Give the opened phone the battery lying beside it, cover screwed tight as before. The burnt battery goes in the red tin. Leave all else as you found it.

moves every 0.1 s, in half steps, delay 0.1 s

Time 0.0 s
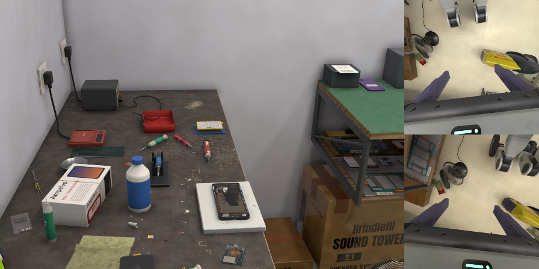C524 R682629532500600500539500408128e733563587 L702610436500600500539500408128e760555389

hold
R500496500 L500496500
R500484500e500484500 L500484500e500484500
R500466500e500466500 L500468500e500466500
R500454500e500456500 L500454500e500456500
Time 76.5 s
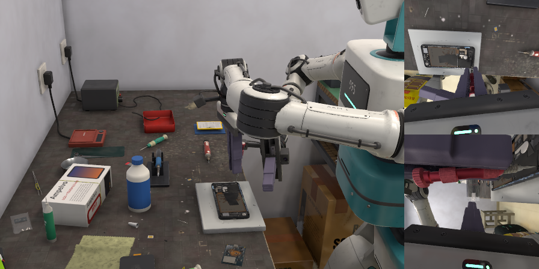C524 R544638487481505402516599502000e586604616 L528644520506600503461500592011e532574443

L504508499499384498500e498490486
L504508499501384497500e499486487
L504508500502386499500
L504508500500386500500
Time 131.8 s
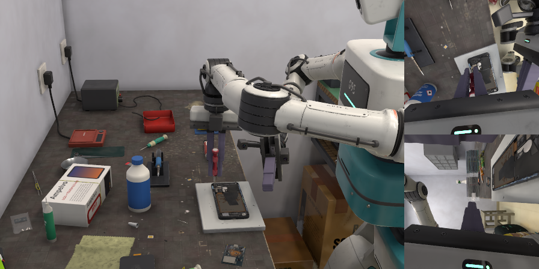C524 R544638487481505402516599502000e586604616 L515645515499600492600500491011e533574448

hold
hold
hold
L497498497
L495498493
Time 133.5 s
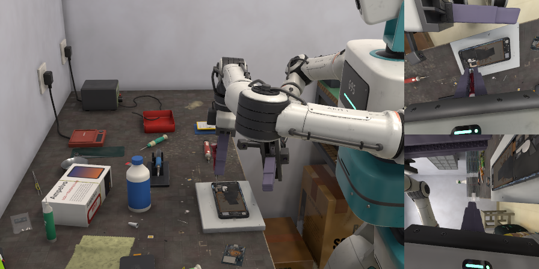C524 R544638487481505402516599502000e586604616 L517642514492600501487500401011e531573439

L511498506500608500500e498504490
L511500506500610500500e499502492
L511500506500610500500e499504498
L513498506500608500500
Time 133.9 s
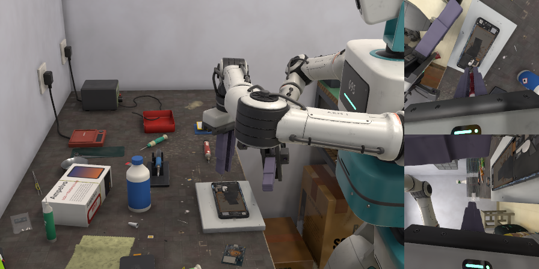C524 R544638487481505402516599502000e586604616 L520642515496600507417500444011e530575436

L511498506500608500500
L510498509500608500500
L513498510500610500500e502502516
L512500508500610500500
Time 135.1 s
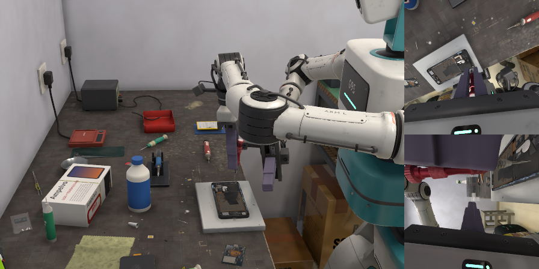C524 R544638487481505402516599502000e586604616 L527642521507600497534500594011e533578448

L506504504500608500500e505498517
L503506503500600500500
L501504502499562498500
L500500500499522498500
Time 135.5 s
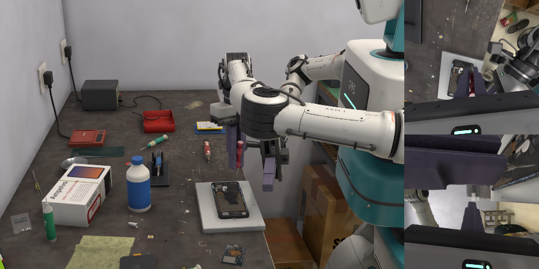C524 R544638487481505402516599502000e586604616 L528643522502600493592501540011e534578452

hold
hold
hold
hold
L502506499
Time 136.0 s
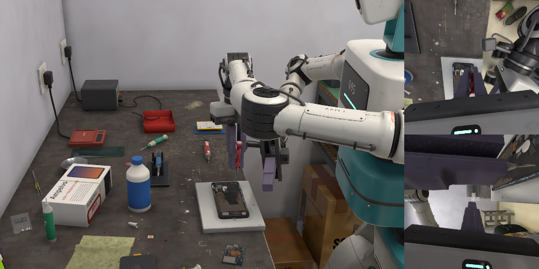C524 R544638487481505402516599502000e586604616 L528643522502600492595500530011e534578452

L502512499
L500512500
L498510501
hold
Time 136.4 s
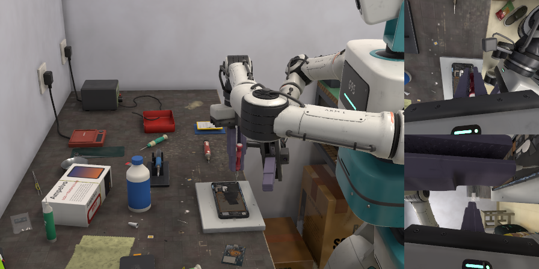C524 R544638487481505402516599502000e586604616 L529644522503600492595500531011e534579452

hold
L500502500
L500496500
hold
L501496502
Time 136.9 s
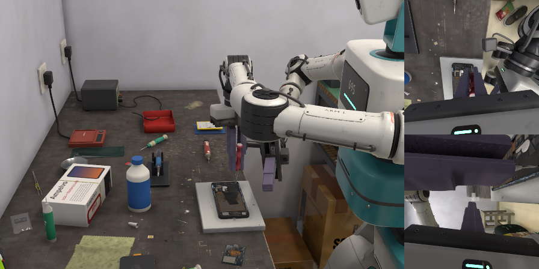C524 R544638487481505402516599502000e586604616 L529644522502600492595500531011e534579452

L501500502
L498504501
L500508500
L500508500
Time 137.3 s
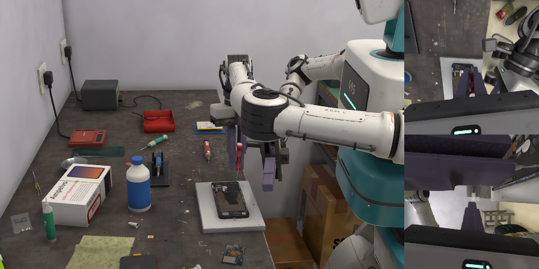C524 R544638487481505402516599502000e586604616 L528644522502600492595500531011e534579452

hold
L500508500
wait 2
L500508500500452500500
L499508498500402500500e496504489
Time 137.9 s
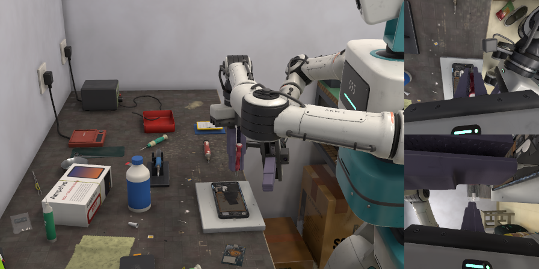C524 R544638487481505402516599502000e586604616 L528644522503600492594500535011e534579452

L499508498502388499500e493504481
L499508498500386500500e494506479
L499508498500386500500e494506479
L499508498500386500500e492504475
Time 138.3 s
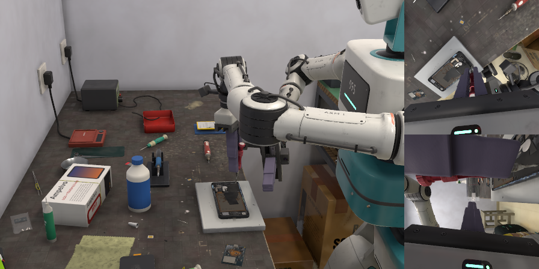C524 R544638487481505402516599502000e586604616 L528644521508600497535500594011e533579449

L501508497500384500500e494504474
L501508497500384500500e494504474
L501508497500386500500e494502474
L503508497500386500500
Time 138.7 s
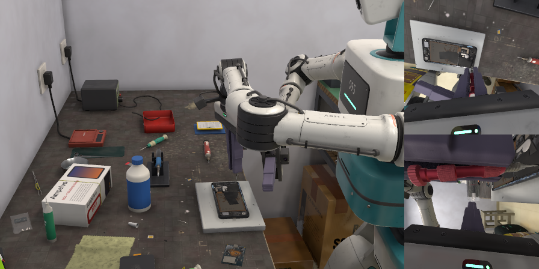C524 R544638487481505402516599502000e586604616 L528644521507600504450500587011e532579444

L504508499498384501500
L504508499497384499500
L504508499499386498500e499496492
L504508499502386499500e499490498
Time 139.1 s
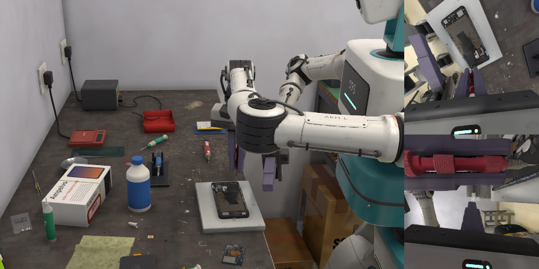C524 R544638487481505402516599502000e586604616 L529644520501600508401500517011e531579440

L504508500500386500500
L503508501499386498500
L503508501499386498500
L503508501500384500500e504494516
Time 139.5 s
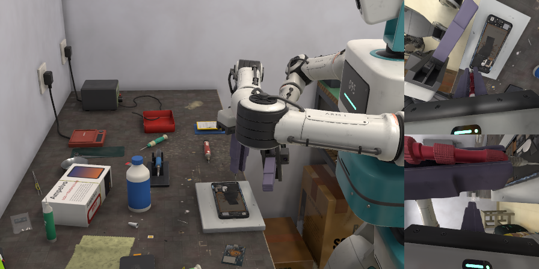C524 R544638487481505402516599502000e586604616 L529644521495600506423500436011e531577441

L503504503500384500500e505494524
L501504504499386498500
L500504504502386499500e506496526
L499504503501386502500
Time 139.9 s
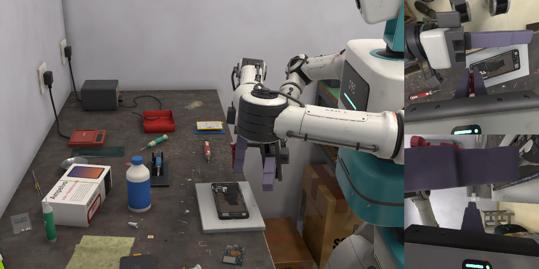C524 R544638487481505402516599502000e586604616 L530645521492600500501500400011e532576446

L499504503500386500500
L499504503502386499500
L498504501501386502500e504500511
L498502501500394500500
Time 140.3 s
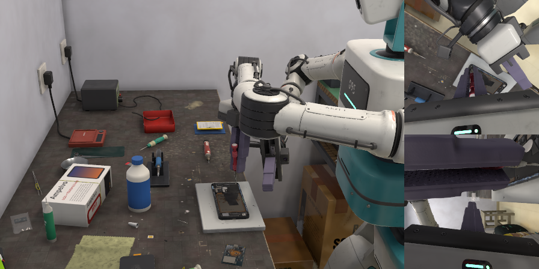C524 R544638487481505402516599502000e586604616 L529645522495600494577500437011e533577450

L498502501500434500500
hold
hold
hold
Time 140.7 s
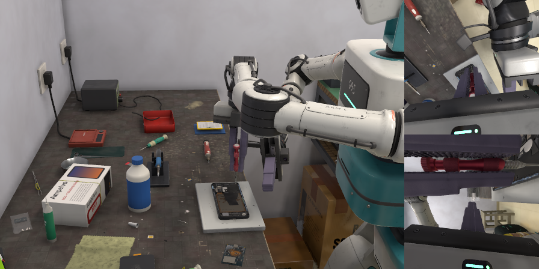C524 R544638487481505402516599502000e586604616 L529645522498600492596500472011e534576452

hold
hold
L500500500
L500498500
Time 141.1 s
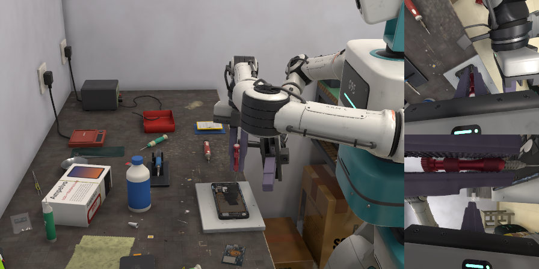C524 R544638487481505402516599502000e586604616 L529645522498600492596500472011e534576452

L500496500
hold
hold
L500498500
L497498499
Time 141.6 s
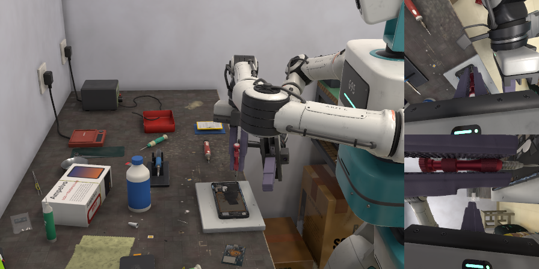C524 R544638487481505402516599502000e586604616 L529644522498600492596500472011e534576452

L493500499
L492500497
L491498495500498500500
R499494503 L488494492500494500500
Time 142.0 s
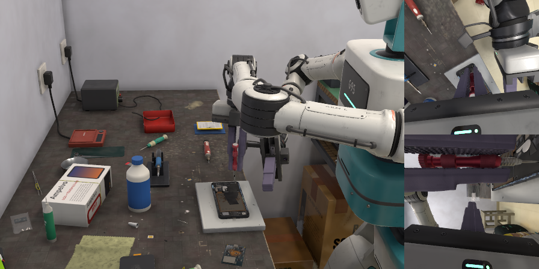C524 R544638487481505402516599502000e586604616 L528644521498600492596500472011e534576451

R499486509 L483488485500490500500
R497482529 L472486474500488500500
R490482551 L465484467500488500500
R487488570 L462486464500488500500
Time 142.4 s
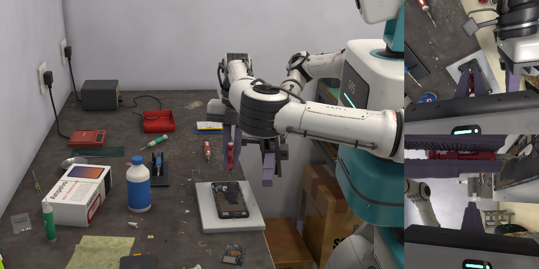C524 R544635490481505402516599502000e588601618 L524642518498600492598500478011e533575448

R485492581 L462488466500488500500
R483494587 L470494473500488500500e496488480
R482498585501500497540 L480498482500490500500e498494484
R483504570510500487540 L490502487504492500500e496504474
